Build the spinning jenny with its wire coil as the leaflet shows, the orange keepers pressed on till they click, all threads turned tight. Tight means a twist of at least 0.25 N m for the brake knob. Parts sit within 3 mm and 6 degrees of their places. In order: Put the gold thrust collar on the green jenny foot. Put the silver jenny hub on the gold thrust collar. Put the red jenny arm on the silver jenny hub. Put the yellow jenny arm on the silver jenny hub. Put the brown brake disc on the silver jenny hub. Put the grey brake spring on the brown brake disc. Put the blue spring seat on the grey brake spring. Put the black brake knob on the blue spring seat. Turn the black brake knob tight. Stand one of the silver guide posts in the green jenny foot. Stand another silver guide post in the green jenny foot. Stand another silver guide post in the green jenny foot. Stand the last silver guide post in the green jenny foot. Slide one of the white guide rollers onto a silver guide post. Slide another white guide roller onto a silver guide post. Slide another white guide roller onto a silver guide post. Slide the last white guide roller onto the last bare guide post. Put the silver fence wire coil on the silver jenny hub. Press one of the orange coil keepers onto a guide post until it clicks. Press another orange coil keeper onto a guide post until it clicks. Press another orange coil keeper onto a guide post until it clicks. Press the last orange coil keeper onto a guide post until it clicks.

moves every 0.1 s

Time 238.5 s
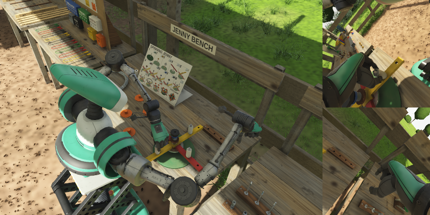C542 R592699420501600501573498568027t515518625i515575625m506544574r490540566l478539560e521689350 L496739437502600498463503593010t517472624i516439626m507455563r490457556l478458551e440665525

hold
hold
hold
Lt501489497i501511496
Lt500496499i500504499
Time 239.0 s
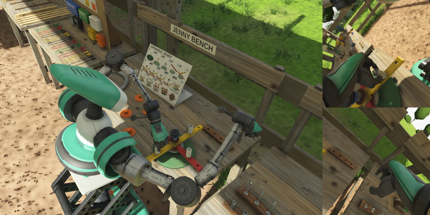C542 R592699420501600501573498568027t515518625i515575625m506544574r490540566l478539560e521689350 L496740437502600498463503593010t517473624i516439626m507455563r490457556l478458551e440664524

Lt500501500i500499500
L500498500t500501500i500499500
L500497500t500502500i500498500
L500495500t500502500i500498500
L499484501t500505500i500493500m500500502r500501501l500501501
